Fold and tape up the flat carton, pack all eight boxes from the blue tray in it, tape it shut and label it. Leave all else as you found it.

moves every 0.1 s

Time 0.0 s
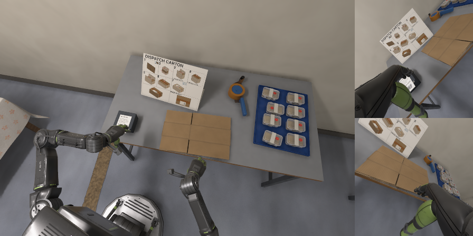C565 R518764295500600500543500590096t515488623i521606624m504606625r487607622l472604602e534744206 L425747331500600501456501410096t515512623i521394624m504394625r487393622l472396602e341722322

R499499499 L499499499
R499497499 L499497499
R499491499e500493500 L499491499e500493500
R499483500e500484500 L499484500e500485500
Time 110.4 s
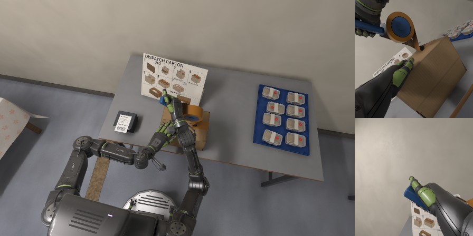C565 R477697362422528556538451578000t565596579i522544582m505542576r489542572l471546570e524756273 L483757332525589537450545426029t556396574i526357597m505347602r482355597l460377585e384729314

R493499501 L491509475499505501500e490508496
R490499501e495501501 L496514489e494507496
R484500502e496500502 L499514497499501500500
R477500503500500501500e495498505 L499509499
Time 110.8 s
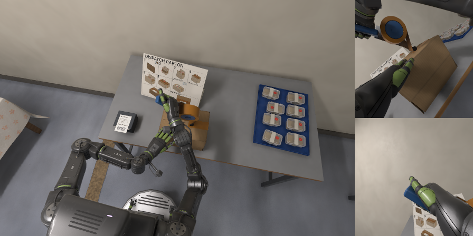C565 R472697363422529556538451579000t565596579i522544582m505542576r489542572l471546570e523755274 L482761327526589537448545427032t556396574i526355594m504344599r482353595l460376584e382732313

R472501504e494496507 L499507499m500502503l500503502
R470501505500500501500e496494508 Li501502503m500503504r500502503l500503503
R468501505e496492509 Li501503504m500503503r500503504l500501501
R468501505501500501500e495491510 Li501504505m500502503l500501501
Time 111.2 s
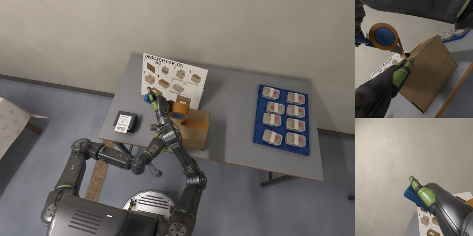C565 R458697365422530556537451579000t565596579i522544582m505542576r489542572l471546570e522751278 L482761327527589538448546428032t556396574i527354594m504344599r482353595l460376584e381733312

R468501505501500500500e494490511 Li501503504m500503503r500504504
R469501505e493490511 Li501504505m500504505r500504505l500502502
R469500505500500501500e492488512 Li501505506m500507507r500504504
R468501505e489489512 Lm500508508r500504505
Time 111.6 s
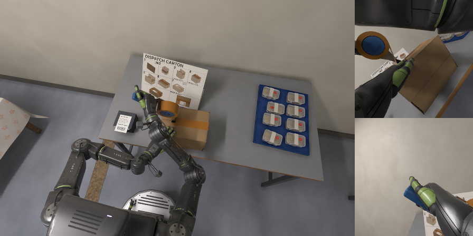C565 R445698368423532556536450579000t565596579i522544582m505542576r489542572l471546570e519746284 L482761327527588538448547428031t556396574i527355596m504346601r482354597l460377585e381733312

R468501505500500501500e482494510 Lm500505504l499502502
R469501505500500500500e475499507 Li501504504m500508507r500504504
R476501504e478501504 Lm500504502r500503503
R489500501e489503501
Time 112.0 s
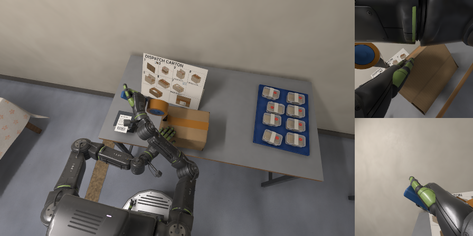C565 R433699370424533555536450579000t565596579i522544582m505542576r489542572l471546570e511743288 L482761327527588538448547428030t556396574i527356596m505346602r483355597l460378586e381733312

Re497503499 Li500503503m500503501l500500501
Lm499504503
Lm499505504
R495501500500500501500 Li500504505r500504504l500501501
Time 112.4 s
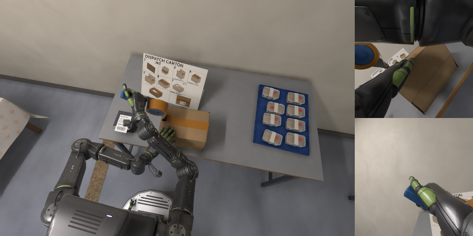C565 R433699370424533555536450579000t565596579i522544582m505542576r489542572l471546570e510743288 L482761327527588538448547428030t556396574i527356596m504347600r483355597l460377585e381733312

R485504501500500499500 Li500505505m500504504
R478505501499500498500 Ll501500500
R476506502499500498500e485496504 Li500505505m500504505r500504505
R477507502500500497500e491492506 Li500505506
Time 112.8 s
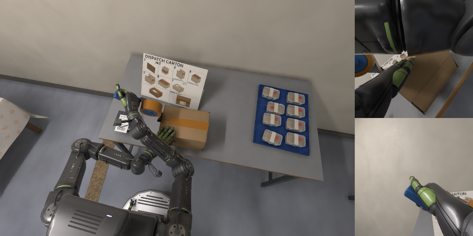C565 R424703371425537555533450580000t565597579i522544581m505542576r489541571l471546570e505741289 L482761327527588538448547428030t556396574i527356596m505347600r483355597l460377585e381733312

R479508502500500496500r500500496e495488507 Li499505506r499504505
R483511501499500494500m500500495e500486507 Lm499504506
R489515501499500493500e502489505 Lr499505505l500501500
R494514500499500494500l500500498e502494503 Lm499506507
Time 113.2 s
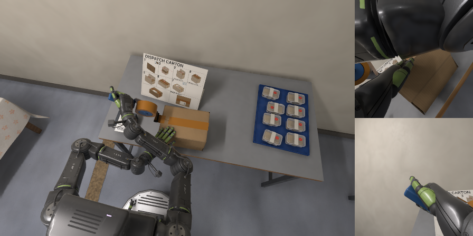C565 R417709372428542554530448580000t565597578i522544581m505542576r489541571l471546570e503738292 L482761327527588538448547428030t556396574i527356596m504346601r482355597l460377585e381733312

R498506500e501497502 Lm500505506l500501501
R501500499500500497500e501497502 Li499506506l500501501
Re501496502 Lm500505506
R501497499499500497500l500500498
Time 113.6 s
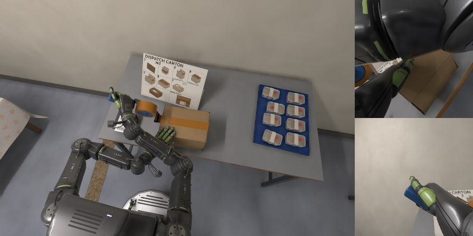C565 R417710372428543554529448580000t565597578i522544581m505542576r489541571l471545569e503738292 L482761327528588538448547429029t556396574i527357597m504347602r482355597l460378585e381733312

R501498499 Li500505506
Li500506506
R503502498500500497500m500500495 Li500505506
R507507497499500495500
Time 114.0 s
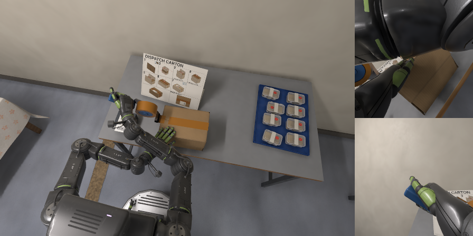C565 R417711372429545554528447580000t565597578i522544581m505542576r489541571l471545569e504738292 L482761327528588538448547429030t556396574i527356597m504347602r482355597l460378585e381733312

R511509496499500495500 Ll500500501
R514508496499500496500
R512509496e513504496
R510512498i500498496l500500498e510504496
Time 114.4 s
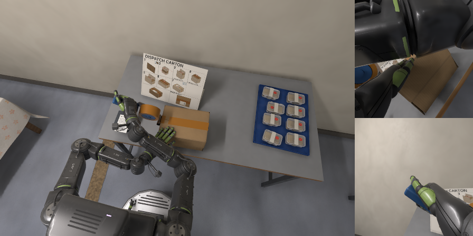C565 R421716371429545554527448581000t564598577i522544580m505542576r489541572l471545569e508741290 L481761327528588538448547429030t556396574i527356597m505346602r483355597l460377586e381733312

R508510499e507502497 Li499505505
R506505500l500500498e505498500 Lr499504504
Re505494503
Li499505506
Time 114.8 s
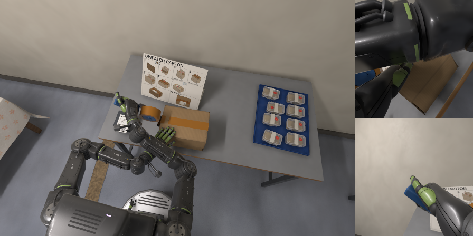C565 R422718371428545554528448581000t564598577i522543580m505542576r489541572l471544569e508743288 L482761327528588538448547429030t556396574i527356596m505346602r483355597l460377586e381733312

Ri500499496r499500495 Lr499504505
R508495499500501497500e507494502 Li499506506
R514489498500501501500e510497500
R519484498501501504500e512499498 Ll500501500
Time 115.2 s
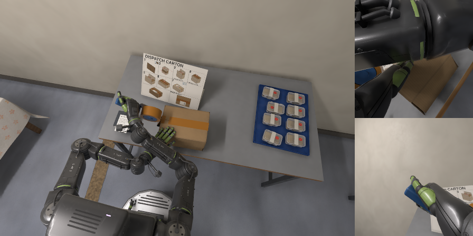C565 R424715370426539554531449580000t564598577i522543580m505542576r488540571l471544569e510744287 L482761327528588538448547429030t556396574i527357597m505346602r483355598l460377586e381733312

R520483497501501505500e512500497 Lr499503504
R516486498500501502500e510498499 Lm499505505l499500499
R509492499m500500494e508495502 Lr499504505l499500500
R504496499500501496500e506494503 Lr499507507l500501501
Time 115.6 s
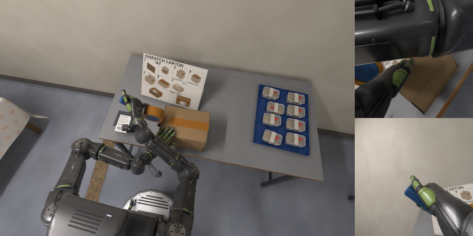C565 R428711370423532555536450579000t564598577i522543580m505542575r488540571l471544569e511746286 L482761327528588538448547429030t556396574i527357597m505347602r483355598l460378585e381733312

Re506493504 L499507500l501500500
R503498499 Li498505506r499504503l501500501
Lr499504503l500501501
R494492501499501496500 L499506499r499503503l499500500
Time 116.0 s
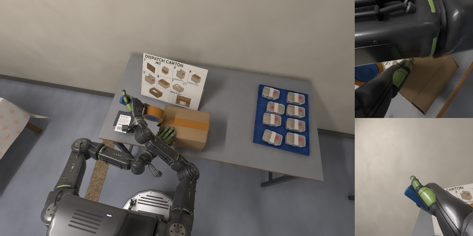C565 R428711370423531555536450579000t564598577i522543580m505541575r488540571l471544569e512746285 L482761327528588538448547429030t556396574i527356597m505347602r482355597l460378586e381733313

R478481504500501500500e478488511 L499503499r499504504
R474466504501500504500l500500498e474483514 L498495500
R486454501501500508500i500499496r500500496e488475516 L496484500i499505505
R504448498501500510500e502474514 L487478500i499504504m499503504r500503503l501500500
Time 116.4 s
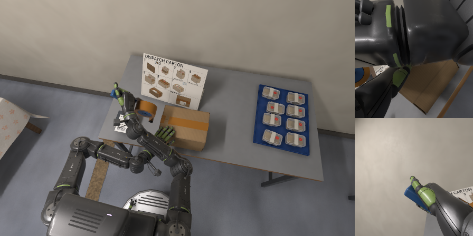C565 R421695372420521556542453578000t564597578i522543580m505541575r488540570l471544568e503741290 L480757327526590536448545427025t556396574i525361602m504351606r482359601l460377585e381731313

R517448494502500510500l500500498e506481509 L474480500i500499498m500498498r501498498
R522455493502500509500r500500496e508488505 L462486501i501496495m501496496r501496497
R522465494502500509500e509492503 L454489503i501495495m501496496
R520475495501501508500l500500498e509498500 L450490505499500501500i501497497r500498498
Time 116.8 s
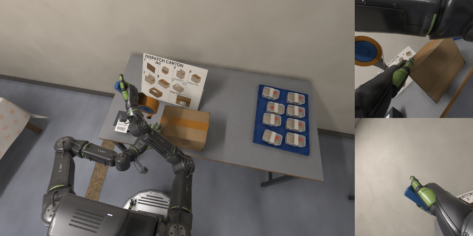C565 R430677370418506556549458576000t564597578i521543580m505541575r488539570l471544568e505736292 L463751329526590536448544427029t556396574i526357597m504347602r482355598l460377585e365725312

R520481495501501507500i500499496r500501495e508502498 L448491506498500501500
R520485495501500506500e508503497 L448491506m500499498
R520486495501500506500l500500498e509503497 L447491507499500501500m500498498
R520486495501500506500e509502498 L447492507499500501500m500500499
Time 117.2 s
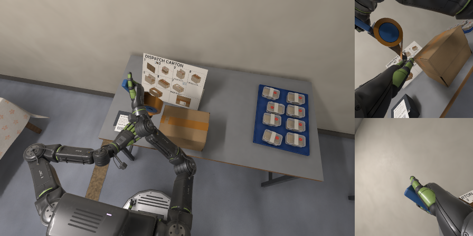C565 R438671368418495557554463575000t564597578i521543580m505541575r488539570l471543567e508737291 L439748332524591534447542426030t556396574i527357597m504345600r482355597l460377585e340717300

R520485495502500506500e511500499 L448492506498500501500m500501501
R520485495502500507500e516496499 L448491506
R521485495501500507500e516495499 L448491507499500501500
R517488496501500505500e510497499 L459493505
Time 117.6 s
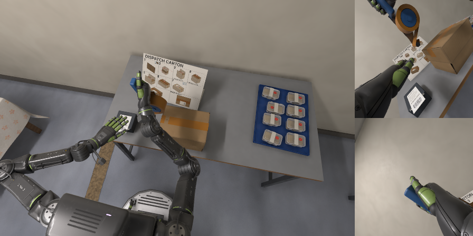C565 R446665367419484556558468575000t564597578i521543580m505541575r488539570l471543567e513737290 L416745336523592532446540426029t556396574i527357597m504347602r482355597l460377585e321708279

Re505498500 L481496502
R502498499l500500498
R501498499499500499500
hold
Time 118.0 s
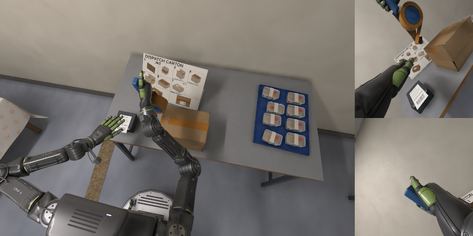C565 R448664367419483557559469575000t564597578i521543580m505541575r488539570l471543567e514737290 L414744337523592532446539426029t556396574i527357597m504347602r482355597l460377585e318706275

hold
hold
hold
R502499497 L501499498
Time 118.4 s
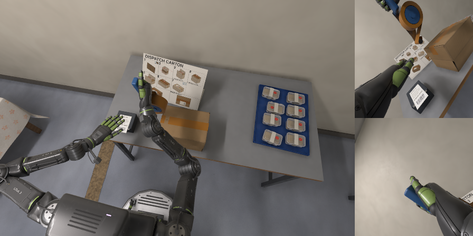C565 R447664366419483556559469575000t564597578i521543580m505541575r488539570l471543567e513737290 L414744336523592532446539426029t556396574i527357597m504347602r482355597l460377585e318706275

R503499497 L502499498
hold
L501499498
hold
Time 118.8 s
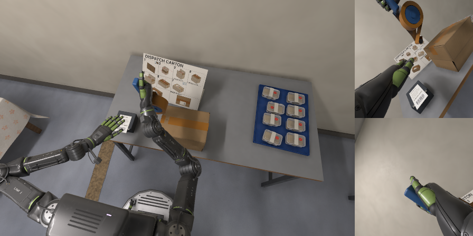C565 R448664366419483557559469575000t564597578i521543580m505541575r488539570l471543567e514737290 L414744336523592532446539426029t556396574i527357597m504347602r482355597l460377585e318706275

hold
B501502498
R501498498 B504508492
B507515486
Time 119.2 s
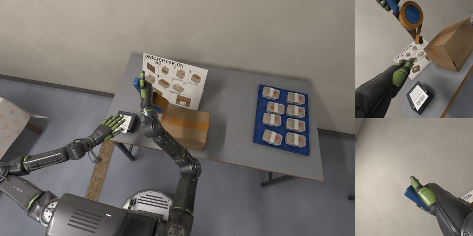C565 R449664367420482558560469574000t564597578i521543580m505541575r488539570l471543567e513737290 L415744337523592532445539427029t556396574i527357597m504347602r482355597l460377585e317706277

B507515487
hold
hold
hold
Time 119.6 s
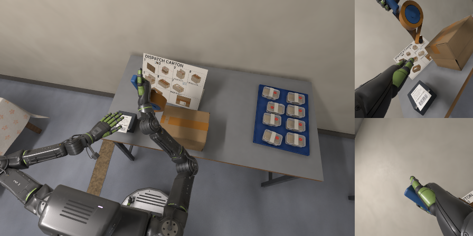C565 R447664370421483559561469573000t564597578i521543580m505541575r488539570l471543567e511737291 L413745341524592531444539427029t556396574i527357597m504347602r482355597l460377585e315706282

hold
hold
hold
hold
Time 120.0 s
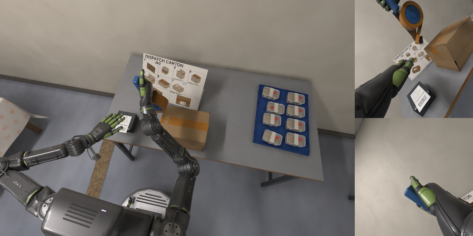C565 R448664369421483559561469573000t564597578i521543580m505541575r488539570l471543567e512737291 L413744340524592531444539427029t556396574i527357597m504347602r482355597l460377585e315706282

hold
hold
hold
R523495493e524494496 L517495505501500500500
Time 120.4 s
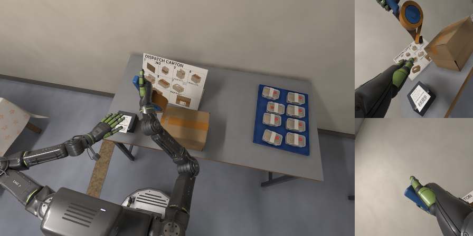C565 R449664369421483559561469573000t564597578i521543580m505541575r488539570l471543567e512737291 L414744340524592531444539427029t556396574i527357597m504347602r482355597l460377585e315706282

R543491489e543490490 L531491512
R554490487e550490484 L539489514501500499500
R554490486e548489481 L539488514502500499500
R551490486e547488478 L537489513
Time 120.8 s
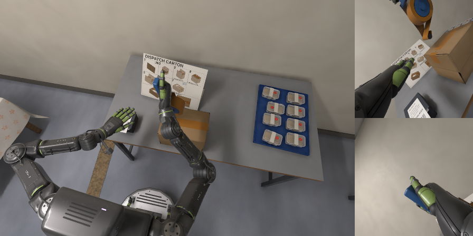C565 R471661364421483559562469572000t564597578i521543580m505541575r488539570l471543567e530734285 L430740347525591533444541428029t556396574i527357597m504347602r482355597l460377585e326709298

R550489485e545487475 L536489513502499499500
R550489485e544486471 L536489513
R550490486e543482468 L537489513502500499500
R551490487e540482465 L537489514502500499500
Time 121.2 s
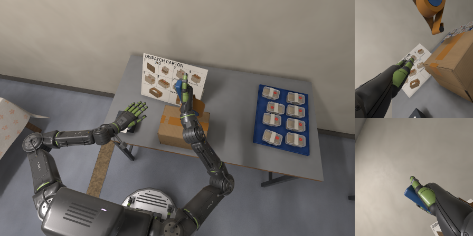C565 R493657358421483559561469573000t564597578i521543580m505541575r488539570l471543567e548729272 L446736353526590534445543428029t556396574i527357597m504347602r482355597l460377585e341710311

R551491487500499498500e537480463 L536489514502500499500
R550490486e535476460 L536489513502500499500
R549490486e532472458 L536489513502500499500
R548490486e528469457 L535489513502500498500
